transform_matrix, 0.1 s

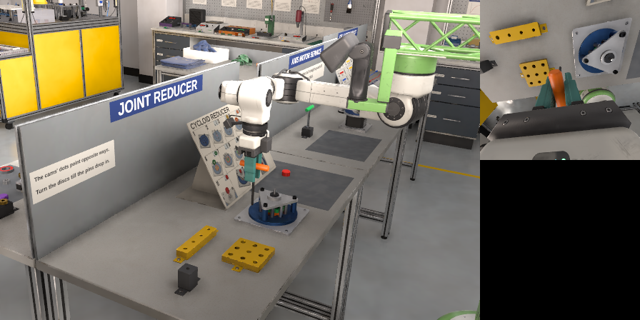R 695 221 1041, 0 0 -100, -15 -99 0, 21. Base. Camera 363 1418 1570, 27 -89 -36, -95 -31 4
matrix: 0.989 -0.151 -0.004 0.695 -0.151 -0.989 -0.004 0.221 -0.003 0.005 -1.000 1.041; gripper: 0.021
base: 0.000 0.000 0.000

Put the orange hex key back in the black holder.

matrix: 0.988 -0.152 0.001 0.709 -0.152 -0.988 0.000 0.276 0.001 0.000 -1.000 1.044; gripper: 0.000
